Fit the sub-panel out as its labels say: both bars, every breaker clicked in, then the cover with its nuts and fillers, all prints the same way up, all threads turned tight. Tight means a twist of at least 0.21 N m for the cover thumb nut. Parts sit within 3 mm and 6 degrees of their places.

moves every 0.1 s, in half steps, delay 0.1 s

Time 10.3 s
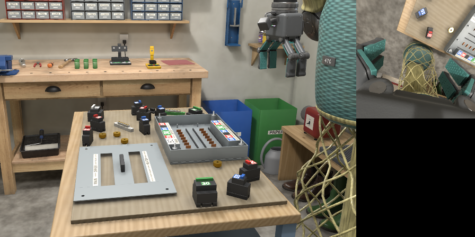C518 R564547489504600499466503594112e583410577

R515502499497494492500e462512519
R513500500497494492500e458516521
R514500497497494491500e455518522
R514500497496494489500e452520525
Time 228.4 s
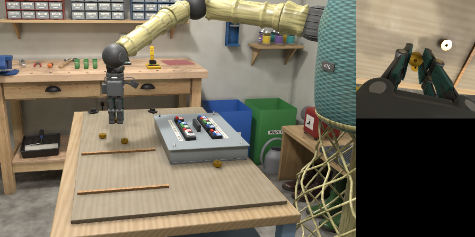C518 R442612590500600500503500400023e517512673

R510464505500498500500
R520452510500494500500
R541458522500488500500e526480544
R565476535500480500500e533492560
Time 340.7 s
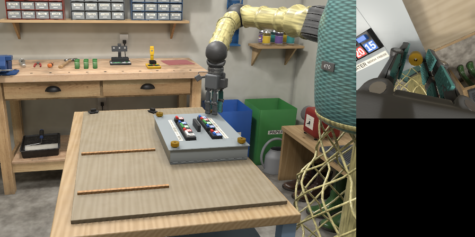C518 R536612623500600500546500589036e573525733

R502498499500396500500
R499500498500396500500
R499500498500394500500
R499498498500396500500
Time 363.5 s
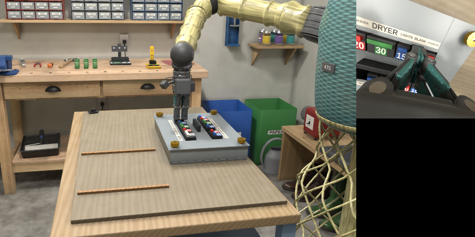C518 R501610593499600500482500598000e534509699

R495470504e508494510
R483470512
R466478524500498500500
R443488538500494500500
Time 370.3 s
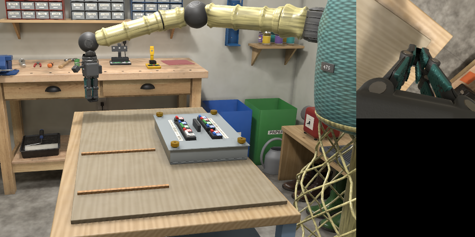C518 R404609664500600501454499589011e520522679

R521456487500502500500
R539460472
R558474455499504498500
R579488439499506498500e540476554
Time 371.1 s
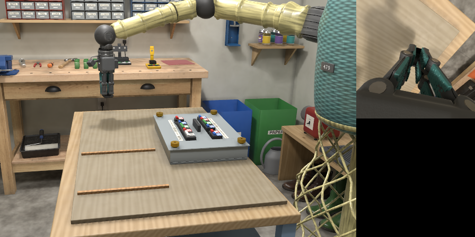C518 R426600647499600501459499591011e532511697

R604500420499508496500e524492528
R604500420499508496500e520494523
R604500422499506498500e517494518
R604498420497506499500e513494513
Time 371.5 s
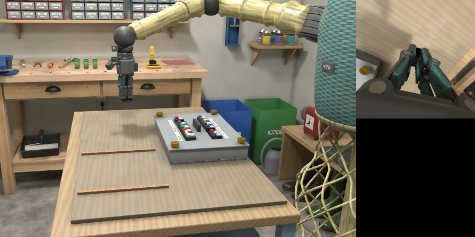C518 R448600630499600501464499593011e537509703

R604498420497508499500e506494506
R604500420499508498500e499494498
R602500421499506498500e496492493
R602502421499506498500e492492490
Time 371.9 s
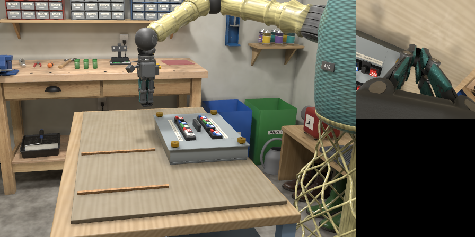C518 R470599613499600500469499595011e539507705

R604500420499506498500e485492480
R604500420499506498500e481490475
R604500420499508498500e476488468
R604500420499508496500e473488463
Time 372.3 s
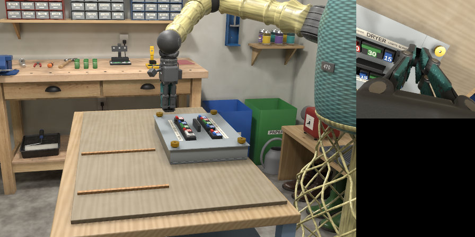C518 R492600596499600500473499596011e537505701

R602500421499506498500e467486454
R601500423499506498500e463486447
R596500427499506498500e462488443
R580502437497506499500e467490446
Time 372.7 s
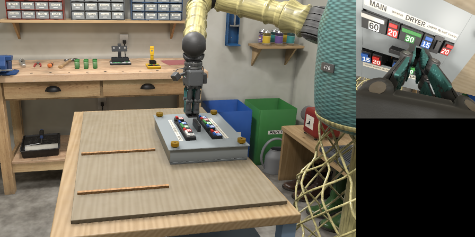C518 R511600582499600500477499597011e530502692

R560508452497504499500e474496454
R538520470499502498500e478506467
R522534484
R508534493
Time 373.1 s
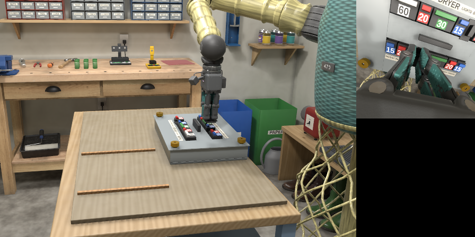C518 R526601570499600500481500598011e524501682

R501522497
R502510499
hold
hold
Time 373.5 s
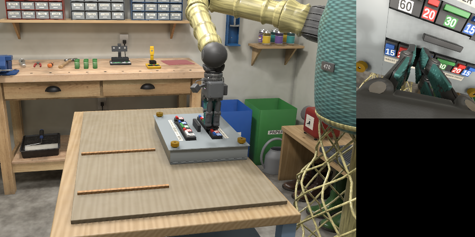C518 R528607569500600500481500598011e522503679

hold
hold
R500500500
hold
R500500500
R500500500
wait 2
R499500498500502500500
R499502498
R499506498500502500500
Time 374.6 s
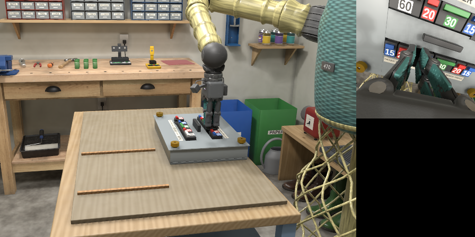C518 R528607569500600500481500598011e522503679

R500510500
R500512500
R500512500
R501510497
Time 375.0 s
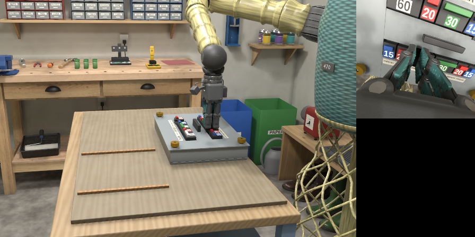C518 R528609569500600500482500598011e522504679

R501508497
R500504500
hold
hold
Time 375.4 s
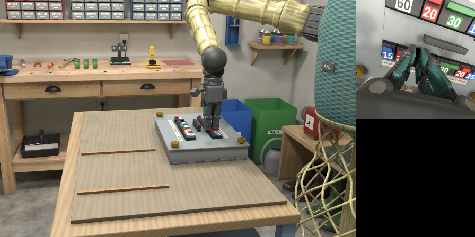C518 R528610569500600500482500598011e521505678

R500502500500500500510
R500502500500500500503
R500500500
R500496500
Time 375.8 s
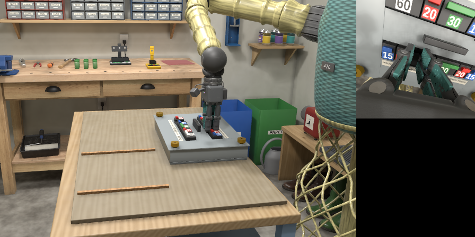C518 R528610569500600499482501598019e521505679

R500492500e503502501
R500488500e503500503
R504488499500500500493e502498506
R508494499
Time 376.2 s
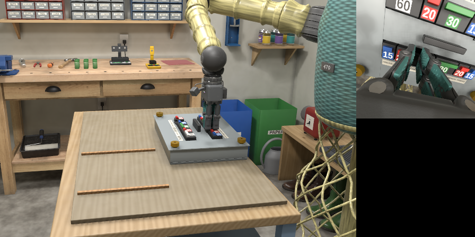C518 R528610569500600500482500598014e522505679

hold
hold
R502502499
R502508499
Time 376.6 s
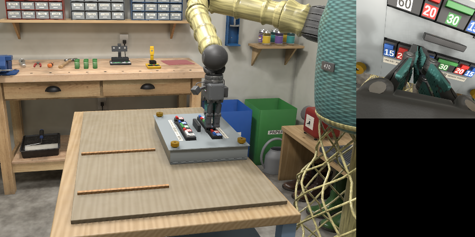C518 R529609569500600499482500598004e522505679

R502514499
R500516500
R500522500
R499526498500500500497
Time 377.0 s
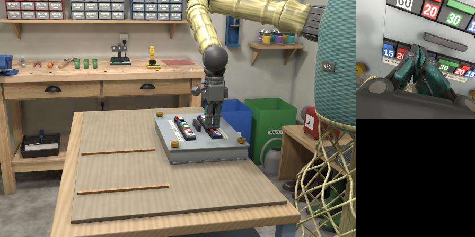C518 R529610569500600500482500598002e522505679

R499528498
hold
hold
hold
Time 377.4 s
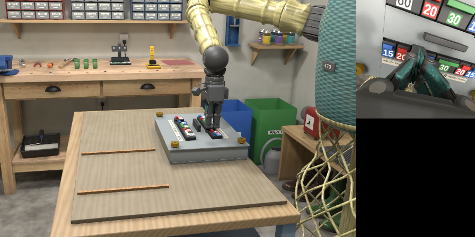C518 R529610569499600500482500598000e521505679

R499528498
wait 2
R499524498
R499516498
R499494498e503502503
R499466498500500500540e508488512
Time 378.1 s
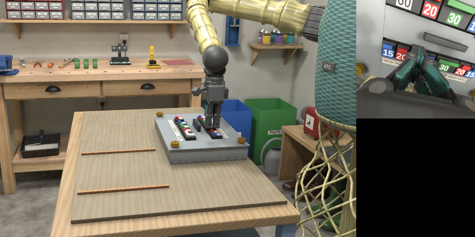C518 R529610569500600500482500598000e521505679

R500424500500500500540e517464519
R502394499500500500540e524448526
R501386497500500500540e526448525
R499392498500500500528e525450519
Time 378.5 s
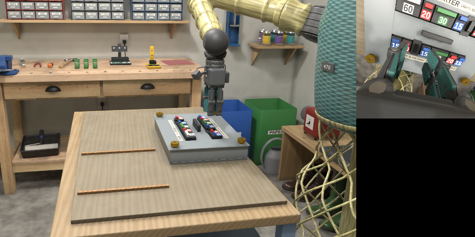C518 R529593569499600499482500598045e525499682

R497410499e522458514
R500432500e516472509
R502460499
R500482500
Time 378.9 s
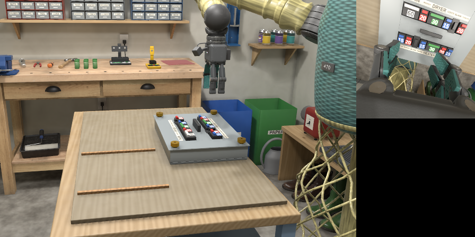C518 R529576569499600499482501598070e530490686

R497494499
R499498498
hold
hold
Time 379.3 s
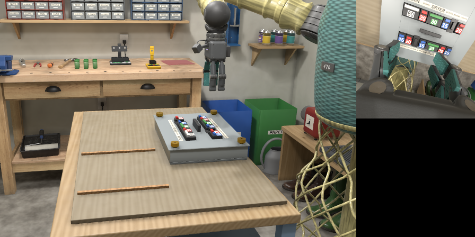C518 R529574569500600499482501598070e530489686

hold
hold
hold
hold
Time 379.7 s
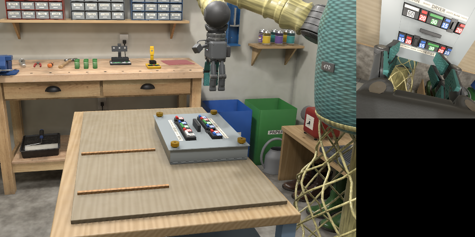C518 R529574569500600499482501598070e530489686

hold
hold
hold
hold
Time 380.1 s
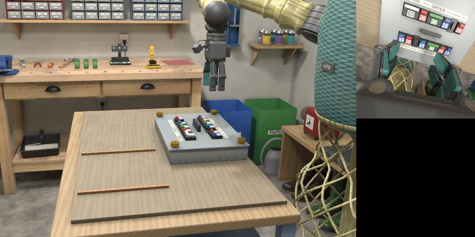C518 R529574569500600499482501598070e530489686

done
